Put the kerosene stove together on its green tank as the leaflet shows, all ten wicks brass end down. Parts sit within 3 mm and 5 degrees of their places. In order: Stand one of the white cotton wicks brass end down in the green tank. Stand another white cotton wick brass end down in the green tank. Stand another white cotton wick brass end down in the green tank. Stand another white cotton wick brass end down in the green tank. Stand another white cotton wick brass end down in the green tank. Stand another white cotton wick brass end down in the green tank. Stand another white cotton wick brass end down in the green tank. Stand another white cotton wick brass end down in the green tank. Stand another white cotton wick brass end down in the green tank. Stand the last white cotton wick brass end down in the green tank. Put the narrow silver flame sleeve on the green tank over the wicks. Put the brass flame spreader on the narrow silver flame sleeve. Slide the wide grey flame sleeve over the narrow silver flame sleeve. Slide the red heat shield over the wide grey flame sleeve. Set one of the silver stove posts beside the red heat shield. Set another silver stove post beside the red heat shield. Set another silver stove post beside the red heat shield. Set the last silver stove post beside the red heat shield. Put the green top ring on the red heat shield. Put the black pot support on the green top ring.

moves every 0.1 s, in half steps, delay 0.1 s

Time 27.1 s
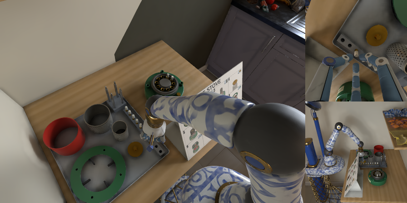C557 R510673313500600500425500566019t500483646i515509646m484509646e545553267

hold
R500498500
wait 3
R500516500500502500500
R498532501t500501500i498499500m502499500
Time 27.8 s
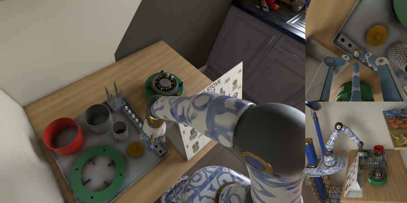C557 R510673313500600500425500566019t500483646i515509646m484509646e545554268

R498536501t500504500i496498500m504498500
R500530500
R502518499t500504500i496498500m504498500
Rt500500501i499500500m501500500
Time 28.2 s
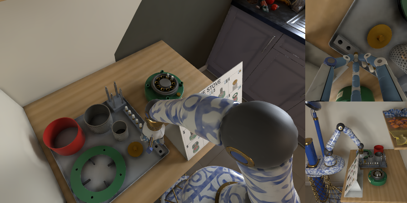C557 R510681313500600500425501566012t500486646i512507646m488507646e541557270

Rt500503499i495497498m505498498
Rt500506497i491494495m509495495
Rt500510495i487492492m513493492
hold
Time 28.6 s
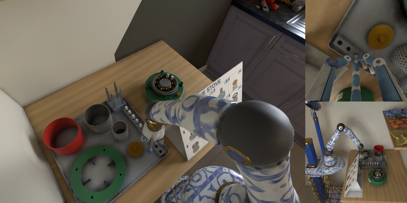C557 R510681313500600500425500566007t500488646i510506646m490506646e542557270

R500496500i489494493m511494494
R501482502
R501464502
R497450502
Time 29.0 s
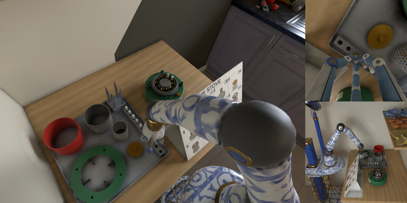C557 R510678313500600500425500566006t500488646i509505645m490505645e544555269

R491442505500502500500
R472434517500506500500
R456430532500508500500
R462442555500508500500
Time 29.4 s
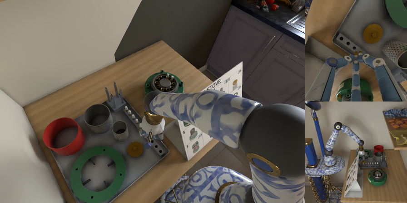C557 R506665315500600500427500568006t500488646i509505645m490505645e547552266

R481456579500510500500
R510472594500512500500
R536484597500512500500
R549490594500514500500
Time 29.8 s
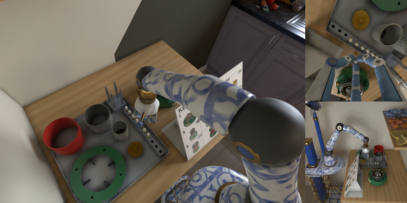C557 R505656332500600500433500574006t500488646i509505645m490505645e545556275

R555494592501514502500
R557496592501514502500
R559496591500514500500
R558496589502512499500e501530553
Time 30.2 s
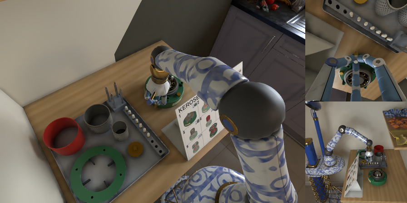C557 R516655353500600499441500581006t500488646i509505645m490505645e546561286

R558496589503512500500e504534553
R558498589501512502500
R559500591500510500500
R555502586502508499500
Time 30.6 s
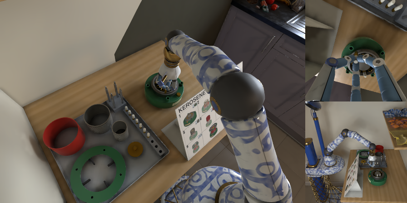C557 R528654372500600499448501586006t500488646i509505645m490505645e548570299

R551508577503508500500
R535516551
R519522528
R506514511
